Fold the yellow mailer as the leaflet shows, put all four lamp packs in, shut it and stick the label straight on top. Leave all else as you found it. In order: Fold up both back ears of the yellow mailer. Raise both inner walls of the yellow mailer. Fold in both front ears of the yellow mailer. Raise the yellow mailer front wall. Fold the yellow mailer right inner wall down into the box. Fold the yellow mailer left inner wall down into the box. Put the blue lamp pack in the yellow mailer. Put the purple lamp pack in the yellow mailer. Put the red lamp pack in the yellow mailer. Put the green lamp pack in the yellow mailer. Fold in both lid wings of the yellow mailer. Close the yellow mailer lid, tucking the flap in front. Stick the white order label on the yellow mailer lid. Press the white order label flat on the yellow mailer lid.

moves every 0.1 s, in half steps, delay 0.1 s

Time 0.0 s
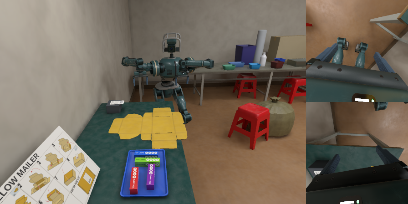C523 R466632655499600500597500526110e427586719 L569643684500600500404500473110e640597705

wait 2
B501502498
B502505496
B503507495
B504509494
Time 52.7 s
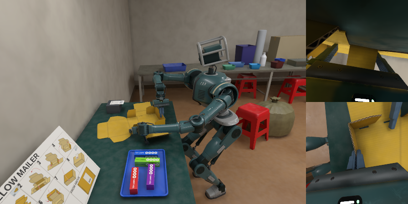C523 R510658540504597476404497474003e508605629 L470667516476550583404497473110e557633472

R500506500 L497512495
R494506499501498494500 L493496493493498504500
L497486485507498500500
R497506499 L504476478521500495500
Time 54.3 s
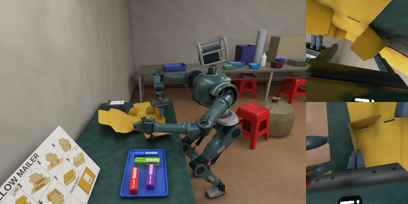C523 R510658540507597477404501472003e508605628 L479649515477534591405513472110e566633462

L542486515500504500500
L543492514498504501500
L543498514498502504500
L542502515497502507500
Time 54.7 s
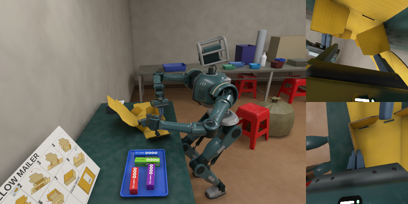C523 R510658540507597477404500472003e508605628 L488646518477534591404510472110e574633457

L539506515497502507500
L535510513499502506485e534500482
L526516509503500508500e525504488
L514520507506500508473
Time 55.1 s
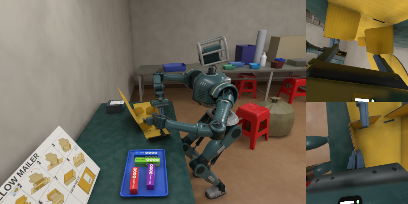C523 R510658540507597477404500472003e508605628 L494647520475533591404504472102e580633454

L506518506505502504500
L502516506503502501478
L499514506504500499500
L497514507504500499492
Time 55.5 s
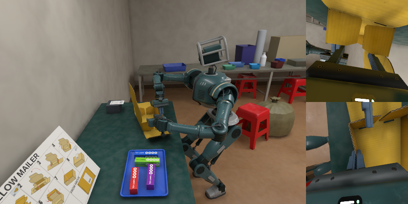C523 R510658540507597477404500472003e508605628 L495649521474529592404501473067e582635453

L496518505
L496522505
hold
hold
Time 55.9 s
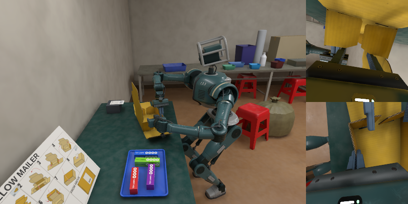C523 R510658540506597477404500472003e508605628 L495650522474527593404500473063e582637454

hold
R497508499500500500514
R498506501500498500520
R499494503
R498472504500498500494
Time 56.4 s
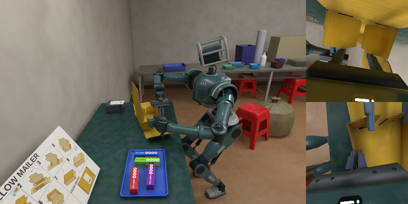C523 R510658540507597477404500472013e508606628 L495650522474526593404500473063e582637454

R491448516497494502500
R482434531494488506500
R473442552490480509500e506476566
R468458567486470512500
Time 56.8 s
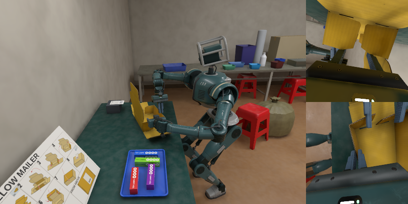C523 R509648544505597475406497467004e508601633 L495650522474526593404500473063e582637454

R463476581484462516500
R458486588482460517500
R456492592481458518500
R455492593481456518500
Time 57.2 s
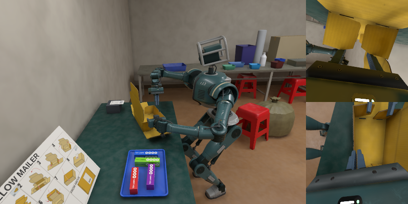C523 R501641561502593464418481445005e511603654 L495650522474526593404500473063e582637454

R451496591482458520500
R446502585485462520500
R439508582485466520500
R434514578485468520500
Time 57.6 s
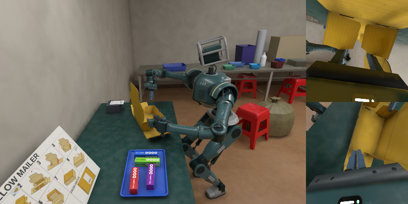C523 R489640584502587451446460426005e522611677 L495650522474527593404500473063e582637454

R429518577486468522500e529514539
R429520574487470523500
R428522573487472523500
R430526571487472521500
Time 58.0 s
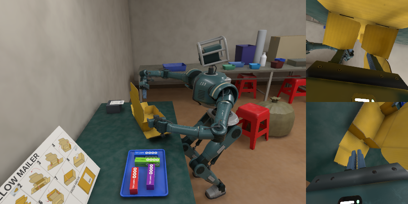C523 R474644601500581442471444422005e528615684 L495650522474527593404500473063e582637454

R439534560485476517500
R451544545484480516500
R467554522485486510500
R481558501489490505500
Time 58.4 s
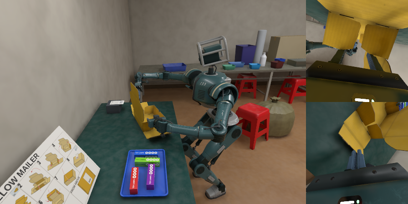C523 R462652614501574433491433426005e528621683 L495650522474527593404500473063e582637454

R494556485491496501500
R503546476494500499500
R506530477497500499500
R505514479
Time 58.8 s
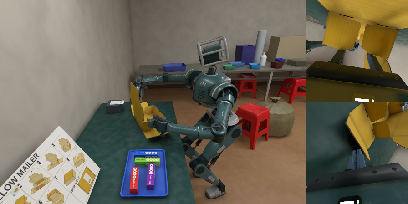C523 R461662611503570429494429430005e528625682 L495650522474527593404500473063e582637454

R508494468
R511480456500500500514
R513480458499500503500
R512486468499500506522
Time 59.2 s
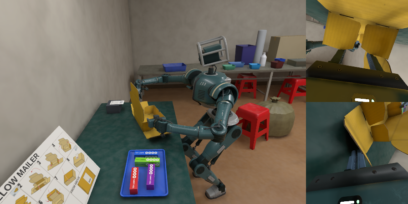C523 R464662604503570428494428430010e527625681 L495650522474527593404500473063e582637454

R510484469501500509500
R511480466503500512519e499484503
R510478462501500516500
R510480462501500519520
